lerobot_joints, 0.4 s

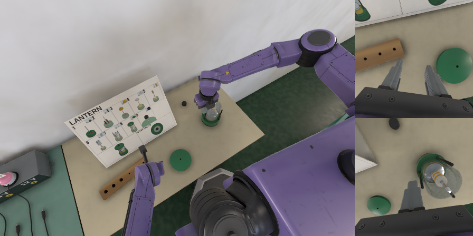R joints 92 10 72 90 67 86 53, 449 42 139, 0 0 -100, 3 -100 0, 0. L joints 114 125 32 140 27 69 -4, 309 357 73, 33 -7 -94, -23 -97 0, 50. Torso joints 828. Base. Camera 120 299 814, 44 -16 -88, -39 -92 -3
{"right_j1.pos": 92.5, "right_j2.pos": 9.5, "right_j3.pos": 72.1, "right_j4.pos": 89.7, "right_j5.pos": 67.5, "right_j6.pos": 86.0, "right_j7.pos": 52.8, "right_grip.pos": 0, "left_j1.pos": 113.6, "left_j2.pos": 125.2, "left_j3.pos": 32.1, "left_j4.pos": 139.7, "left_j5.pos": 27.3, "left_j6.pos": 68.5, "left_j7.pos": -4.1, "left_grip.pos": 53, "t1.pos": 827.8, "forward.pos": 0.0, "left.pos": 0.0, "turn_left.pos": 0.0}

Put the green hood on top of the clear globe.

{"right_j1.pos": 94.0, "right_j2.pos": 6.8, "right_j3.pos": 75.7, "right_j4.pos": 90.8, "right_j5.pos": 68.3, "right_j6.pos": 90.0, "right_j7.pos": 65.4, "right_grip.pos": 0, "left_j1.pos": 107.7, "left_j2.pos": 121.2, "left_j3.pos": 37.3, "left_j4.pos": 139.6, "left_j5.pos": 34.8, "left_j6.pos": 67.4, "left_j7.pos": -20.2, "left_grip.pos": 53, "t1.pos": 827.7, "forward.pos": 0.0, "left.pos": 0.0, "turn_left.pos": 0.0}
